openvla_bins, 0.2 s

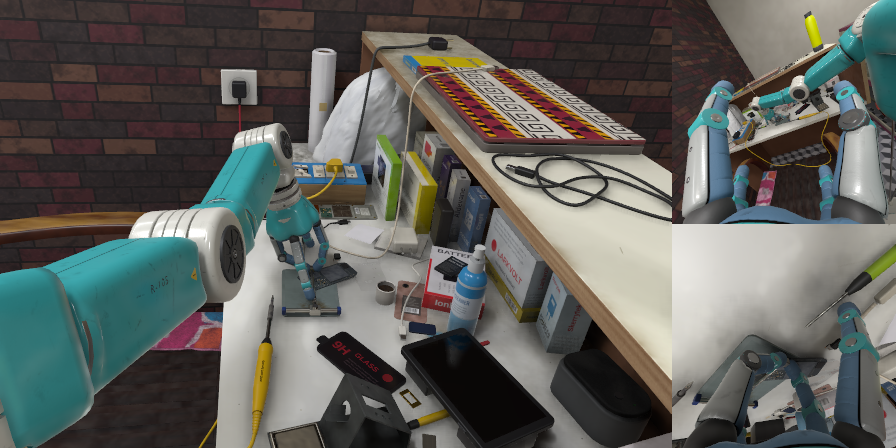R -43 70 885, 29 83 47, 96 -27 -10, 1, tips 0 -5 121, 76 0 122, 0 9 123, -78 0 121. L -578 -59 421, 97 0 26, 25 22 -94, 126, tips 0 73 123, 73 0 123, 0 -73 123, -73 0 123. Camera 528, 7 -86 -51

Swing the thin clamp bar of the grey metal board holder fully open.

127 129 128 129 134 115 0 128 128 129 128 128 128 128 128 128 128 128 128 128 128 128 128 128 128 255 128 128 128 128 128 128 128 128 128 128 128 128
